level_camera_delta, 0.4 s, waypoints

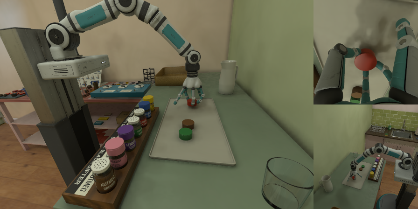R 182 342 795, 0 100 0, 49 0 -87, 50, tips 0 -33 145, 100 -32 139, 20 27 145, -20 27 145, -101 -33 139. Base. Camera 390, -4 40 92, 100 9 0

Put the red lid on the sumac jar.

R464425473500500500485t500523489i491503505m487483491r514481490l500500500 B500500500
